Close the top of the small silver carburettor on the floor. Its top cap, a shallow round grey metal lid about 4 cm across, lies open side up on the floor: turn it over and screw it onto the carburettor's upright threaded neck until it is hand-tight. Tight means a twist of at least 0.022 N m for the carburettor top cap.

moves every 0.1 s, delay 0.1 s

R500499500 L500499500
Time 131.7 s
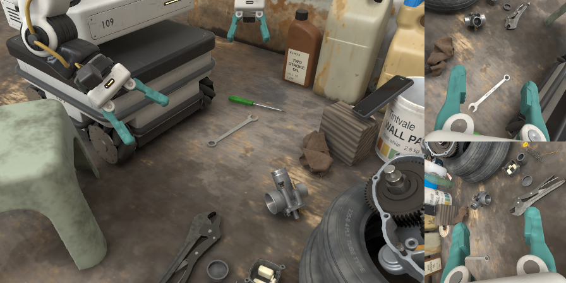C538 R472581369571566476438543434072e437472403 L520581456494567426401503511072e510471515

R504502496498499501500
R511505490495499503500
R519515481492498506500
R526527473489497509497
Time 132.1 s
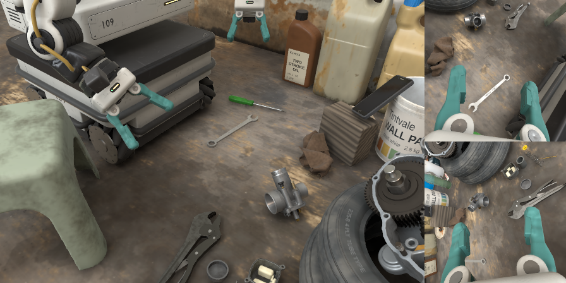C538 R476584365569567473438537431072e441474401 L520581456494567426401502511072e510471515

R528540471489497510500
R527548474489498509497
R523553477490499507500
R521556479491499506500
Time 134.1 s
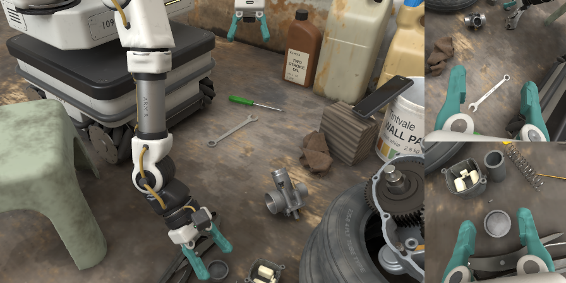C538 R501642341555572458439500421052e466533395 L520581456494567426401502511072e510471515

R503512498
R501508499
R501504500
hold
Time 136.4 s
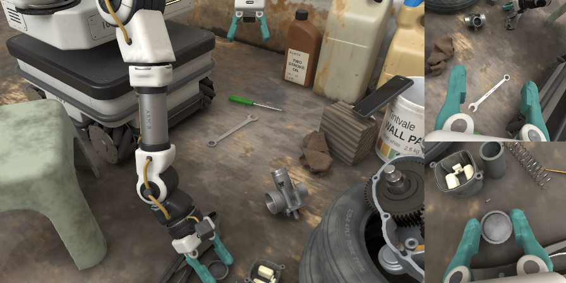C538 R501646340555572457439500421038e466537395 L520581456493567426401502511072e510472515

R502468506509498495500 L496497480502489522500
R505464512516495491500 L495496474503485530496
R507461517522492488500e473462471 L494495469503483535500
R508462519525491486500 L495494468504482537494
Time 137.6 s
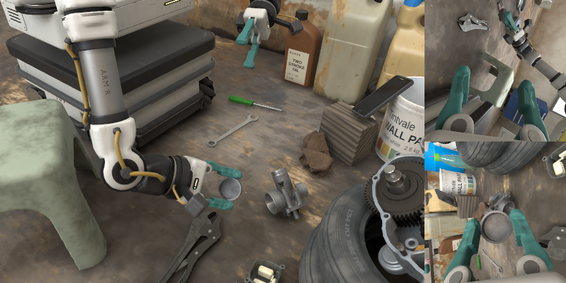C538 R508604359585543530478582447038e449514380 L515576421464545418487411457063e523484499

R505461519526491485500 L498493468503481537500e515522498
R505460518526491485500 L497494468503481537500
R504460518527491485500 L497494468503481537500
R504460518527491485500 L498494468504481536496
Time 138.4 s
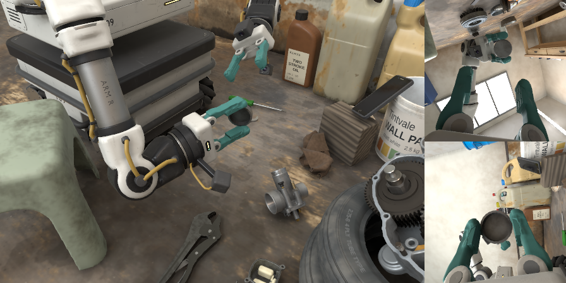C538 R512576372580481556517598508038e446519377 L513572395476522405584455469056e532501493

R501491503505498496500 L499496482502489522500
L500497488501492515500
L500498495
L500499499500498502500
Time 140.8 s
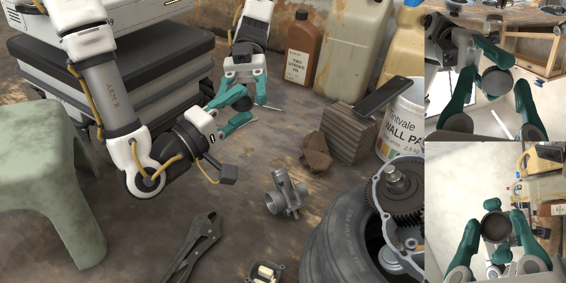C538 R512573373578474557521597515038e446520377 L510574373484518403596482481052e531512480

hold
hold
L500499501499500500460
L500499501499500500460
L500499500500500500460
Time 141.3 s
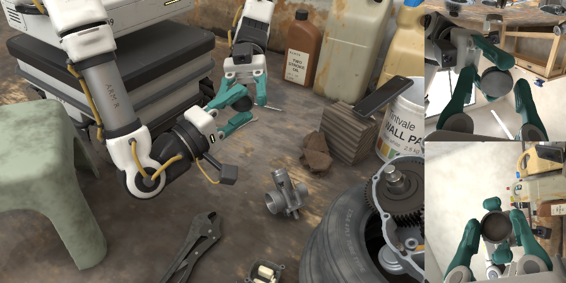C538 R512573373578474557521597515038e446520377 L510574372484517403596482481044e531512480

L500499500500500500460
L499499501500500500490
L499499501500500500490
L499499501500500500490
R500499500
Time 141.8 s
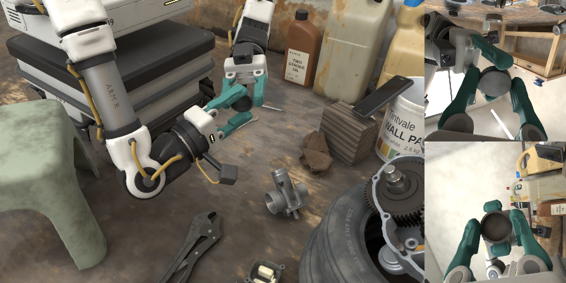C538 R512573373578474557521597516038e446520377 L510574372484517403597482481038e531512480

hold
hold
hold
hold
R500499500500500500514
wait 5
R496501498 L501498505
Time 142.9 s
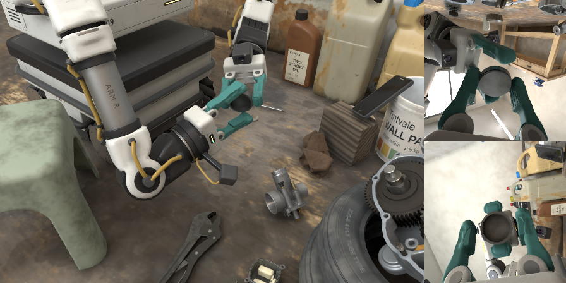C538 R512573373578474557521596516052e446520377 L510574373484517403596482481038e531512480

R487503492 L502496514e501491508
R484512489494499500500 L503501523502504495500
R490523491483498499500 L503511528504510486500
R499532497474497498503 L504522526506516477500
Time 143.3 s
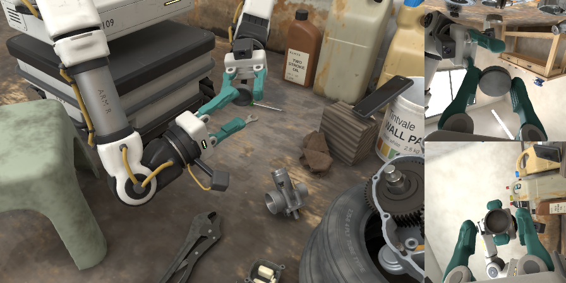C538 R507577369577477559521597511052e444523376 L511574379482520404595478478038e531508484

R506534502470497498500 L503530519508520471500
R511534505469496498505 L502534513509522469500
R512535505468496498500 L502535511509522468500
R512535505468496498504 L503535511509522468500
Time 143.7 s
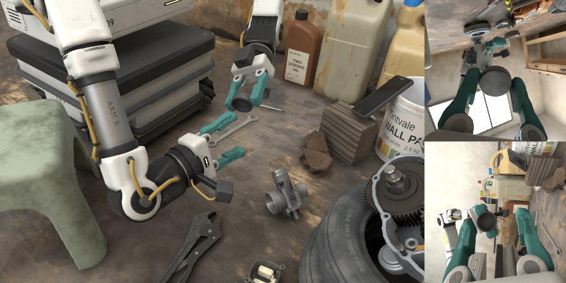C538 R510591370574500568525593473057e449529379 L512586386468539413570448451038e529506481

R511534505468497498500 L504534510508521467500
R512534504468497498500 L506532509507520467500
R512534503468497499500 L508530509506520467500
R512534503468496499503 L510528509504519466500
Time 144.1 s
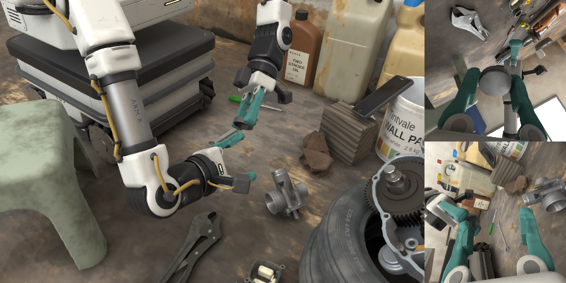C538 R515605372571527565530572437059e454530382 L514600390468561428525432431038e525505473

R512534503468496499500 L512526508503519465500
R511534503468496498500e511497509 L512525507501519465500e502506500
R511533503468497498500e510497508 L512524506500519466500e530551540
R511532502469497498504 L515522506498519465500e536569555
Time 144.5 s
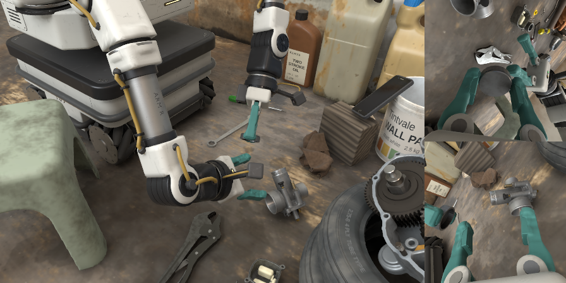C538 R520619373568551552536538415062e458529386 L518611393483576437472435429038e529513476

R510529502472497499500 L525512501494517466500
R508522501477498499500 L521512501493518465500
R505515501484499500500 L520514502493518466500
R503509501491499500500 L519514502493517468500
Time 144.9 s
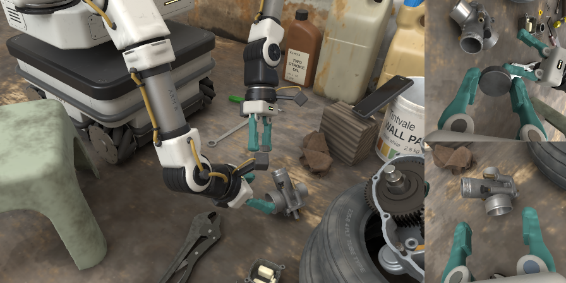C538 R523630373568565534540505409066e461530389 L525618394502576435429455446038e535533490

R501503501496500500500 L517512502494515471500
L513510502495512476500
L508506501496508484500
L505503501497505491500
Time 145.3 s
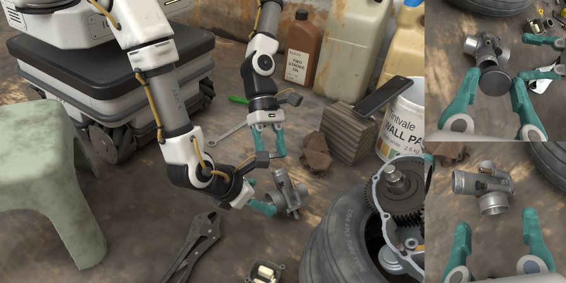C538 R524632373568567530541500409066e462530389 L532623395515568428408483464038e534543495

L502501501499502496500
hold
hold
hold
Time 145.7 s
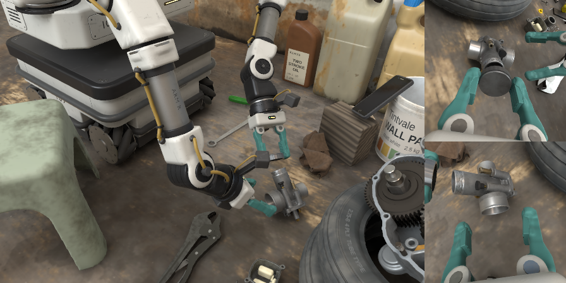C538 R524632373568567530540500409066e462530389 L532624395517566427406487467038e534544496

R505505502
R510512504500499499496
R513517507
R513516507499500499491
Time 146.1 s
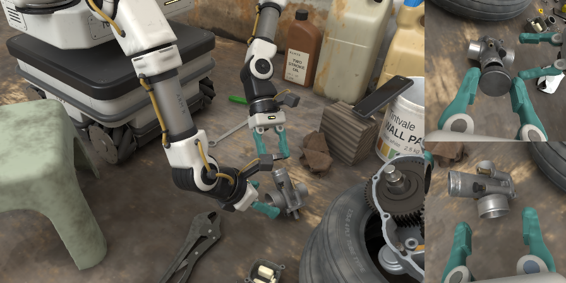C538 R527636375568567531541500409066e462536391 L532624395517566427406487467038e534544496

R510513506499500500500
R507509504
R504505502
R503502501
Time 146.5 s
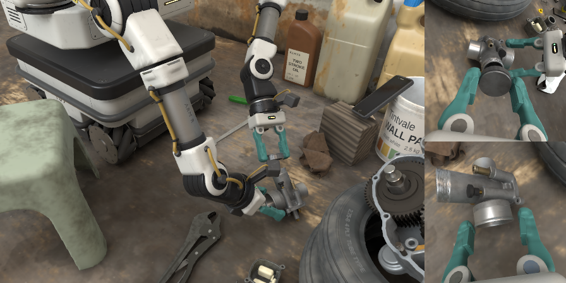C538 R530640376568567531542500409057e463541393 L532624395517566427406487467038e534544496

hold
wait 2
R500498500500500500460
R500499500500500500460
R500499500500500500460
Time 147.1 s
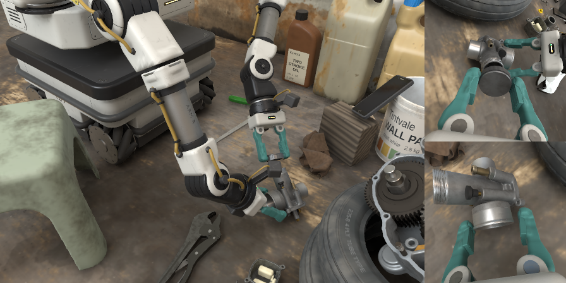C538 R531640377568567531541500409057e463542393 L532624395517566427406487467038e534544496

hold
R500498500500500500490
R500499500500500500490
R500499500500500500490
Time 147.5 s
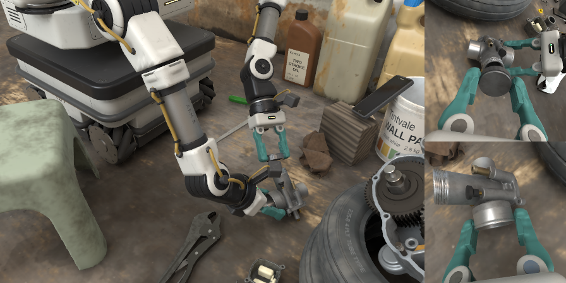C538 R531640377568567531541500409047e463542393 L532624395517566427406487467038e534544496

hold
hold
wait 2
L502502497500500499500
L503504495
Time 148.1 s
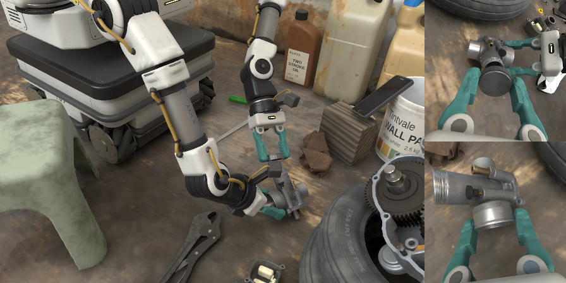C538 R531640377568567531542500409047e463542393 L533624395517566427406487467038e534544496

L503505494499499499500
L503504495499499499500
L503504495
L502503496
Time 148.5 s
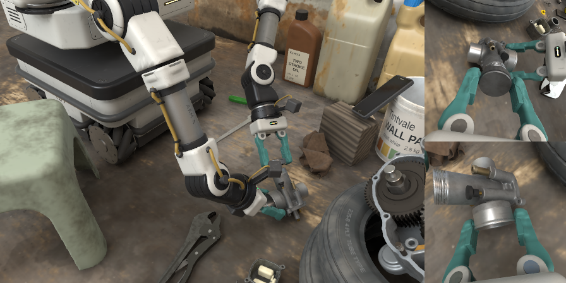C538 R531640377568567531542500409047e463542393 L534627392518565426407488466038e533547494

L502502497
L501501497
L500501498
L499500498
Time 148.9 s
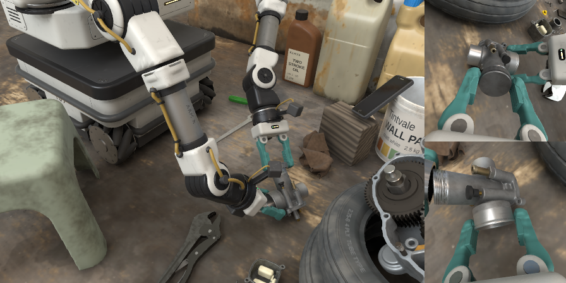C538 R531640377568567531542500409047e463542393 L534628391518565426407488466038e532548492

L498500498
L497500498
L497500498500498498500
L498500498501497497500
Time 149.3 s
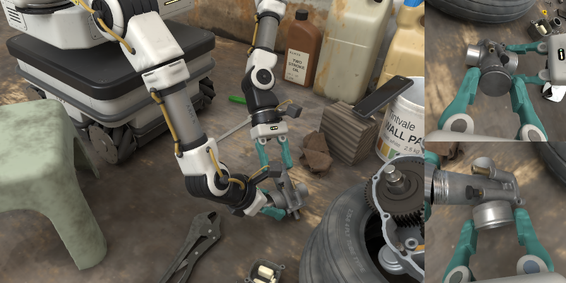C538 R531640376568567531542500409047e463542393 L534628391520565427407489465038e532548492

L499500498502495496500
L500500499503493495500
R500498501 L501501499503492494500
L502501499503492494500
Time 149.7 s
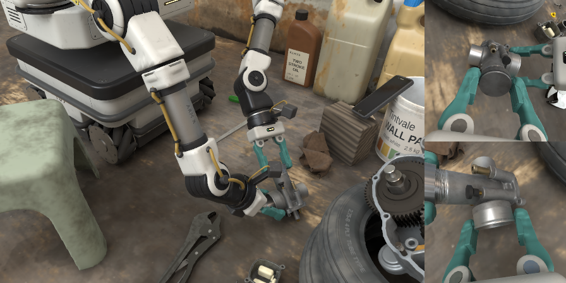C538 R530641376567567531542500409047e463542393 L534628390530566431410497457038e531549489

L501500500502495496500
hold
hold
R500498500
hold
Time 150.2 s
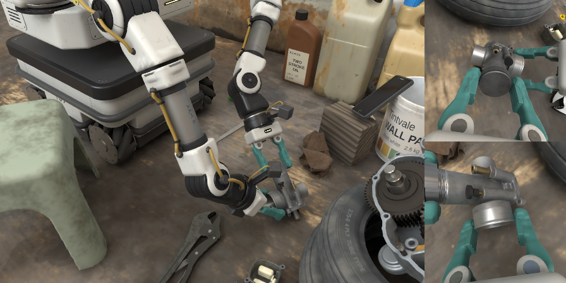C538 R531641377567567531542500409047e463542393 L534628390535566434411500454038e530550488

L501500499503503495507
L501500499507510488500
L500500499512521478500
L500500499517530468500
L500500499520536462500
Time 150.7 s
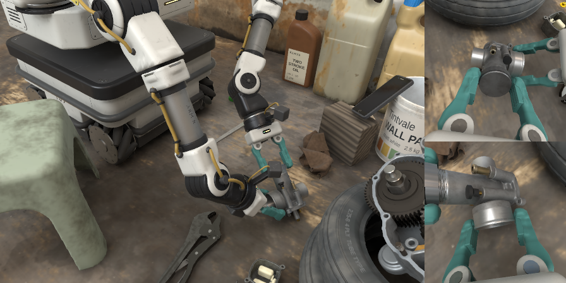C538 R531641377567567531542500409047e463542393 L534628390535566434406523473038e530542482

L500500499521539460500
L500500500522540460500
L500500500522539460500
L500500500522539460500
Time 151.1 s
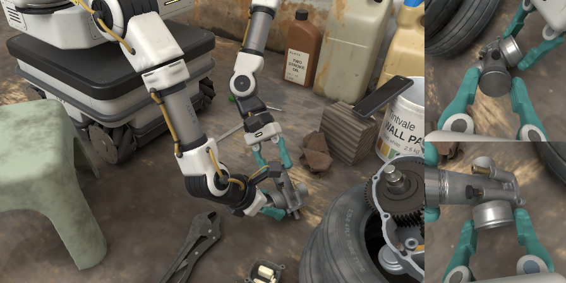C538 R531641377567567531542499409047e463542393 L534629390536566434434568532038e526530469

L500500500521539461500
L500500500521540461500
L499500500522540460500
L499500500522539460500
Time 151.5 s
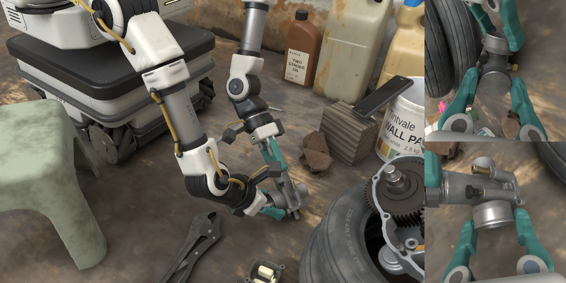C538 R531641377568567530542499409047e463542393 L534629390536566434503570571038e517523457

L500500500522539461500e464491471
L500500500522539461500
L500500500522539461500
L500500500522539460500
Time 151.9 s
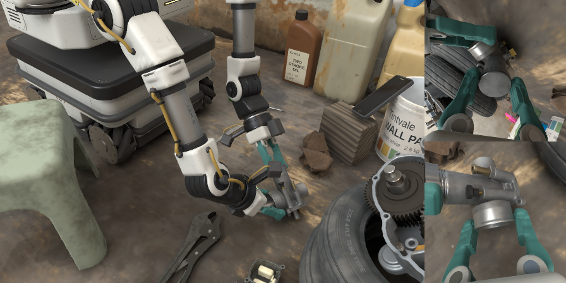C538 R531641377568567531542499409047e463542393 L534629390536566434570528566038e503520447

L500500500522539460500
L500500500522539460500
L500500500522539460500
L500500500521539461500
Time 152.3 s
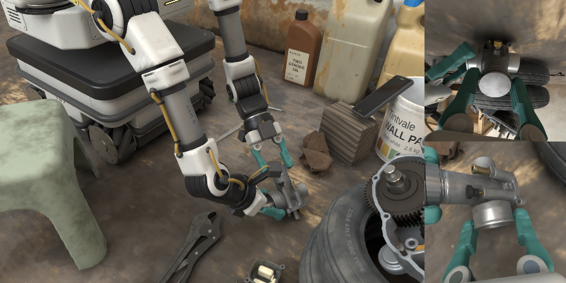C538 R531641377568567531542499409047e463542393 L534629390536566434593468518038e489523441

L500500500521539460500
L500500500522539460500
L500500500522539460500
L500500500522540460500
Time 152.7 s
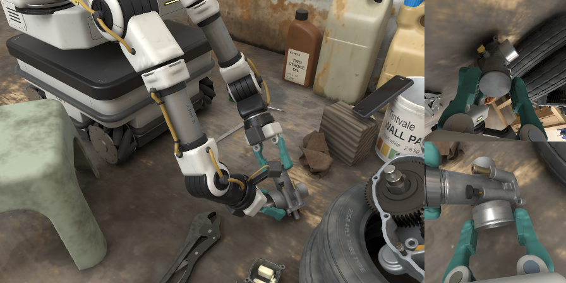C538 R531641377568567531542499409047e463542393 L535629390536566434557429459038e474530439

L500500500521539461500
L500500500521539460500
L500500499521540460500e476526507
L500500499521539461500e489513504
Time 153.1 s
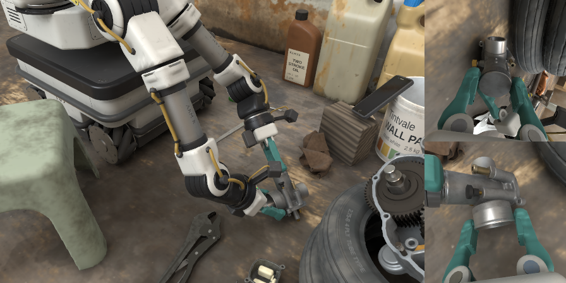C538 R531641377568567530542499409047e463542393 L535629390536566434485435426038e461540440

L499500499521539461500e498504501
L499500500521539460500e500501500
L499500500522540460500e501500500
L500500500522540461500e501501500
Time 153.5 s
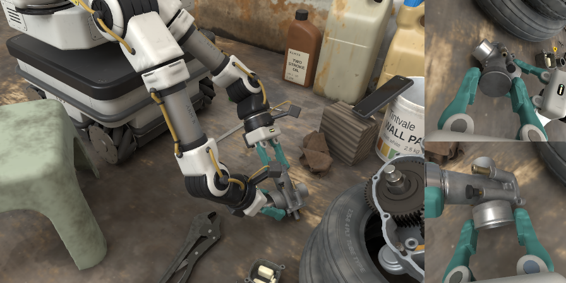C538 R530641376568567531542500409047e463542393 L534629390536566434422483440038e461541441

L500500499522539461500e501501500
L499500500519535465500e501501500
L499500499515528472500e501500500
L499500500509517483510e501500500
